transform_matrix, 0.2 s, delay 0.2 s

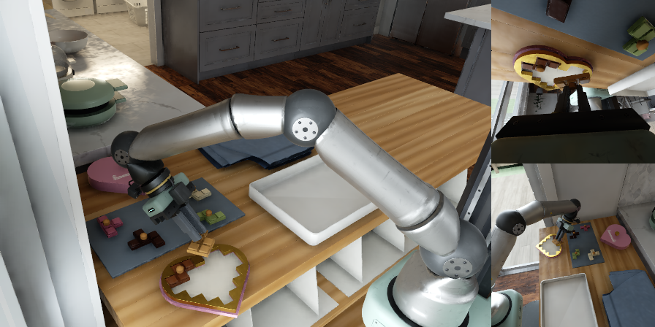R 363 -385 83, -33 58 -75, -89 -45 4, 14. Base. Camera 741 166 695, -57 -62 -54, -76 64 6
matrix: 0.313 -0.890 -0.331 0.363 -0.680 -0.453 0.577 -0.385 -0.663 0.044 -0.747 0.083; gripper: 0.014
base: 0.000 0.000 0.000

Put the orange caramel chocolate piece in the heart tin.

matrix: 0.653 -0.459 -0.602 0.337 -0.349 -0.888 0.299 -0.354 -0.672 0.015 -0.741 0.080; gripper: 0.000
